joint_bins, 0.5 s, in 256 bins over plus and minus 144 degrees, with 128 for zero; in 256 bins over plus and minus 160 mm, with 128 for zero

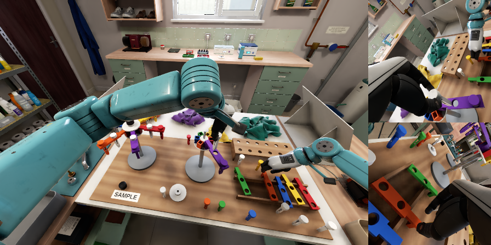R joints 49 52 -54 74 103 -65 -93, 493 -314 78, 21 1 -98, -5 100 0, 12, tips 15 28 124, 15 66 126, 6 44 74. L joints 85 11 -68 109 54 -94 56, 435 -53 332, 1 1 -100, -86 52 0, 8, tips 15 -31 124, 15 -64 125, 6 -44 66. Torso joints 366. Base. Head 8 41. Camera 133 10 631, 75 11 -65, 14 -99 0

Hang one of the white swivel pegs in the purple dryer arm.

128 127 128 127 128 128 127 32 128 128 128 128 128 128 128 128 128 128 127 127 127 127 128 128 0 128 128 128 128 128 128 128 128 128 128 128 128 128 128 128
